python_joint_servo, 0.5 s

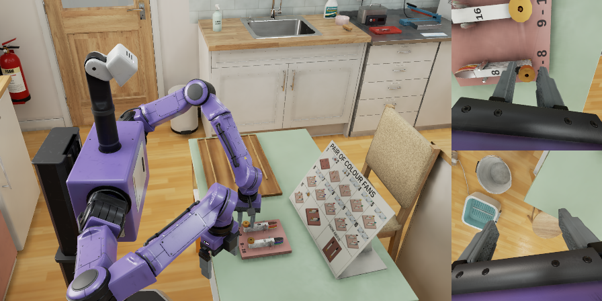R joints 152 78 48 125 -27 -123 129, 383 -317 1052, 0 0 -100, 68 74 0, 94. L joints 124 1 38 93 -29 -56 155, 484 25 859, 0 0 -100, -99 12 0, 33. Torso joints 716. Base. Camera 372 -1056 1910, 3 83 -56, 100 -3 1
right.servo_j([2.650, 1.356, 0.843, 2.173, -0.472, -2.152, 2.260])
right.gripper.move(0.094)
left.servo_j([2.171, 0.017, 0.668, 1.622, -0.510, -0.979, 2.697])
left.gripper.move(0.033)
torso.move(0.716)
base.move(0.000, 0.000, 0.000)

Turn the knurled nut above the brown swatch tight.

left.servo_j([2.169, 0.018, 0.669, 1.620, -0.511, -0.981, 2.691])
left.gripper.move(0.018)
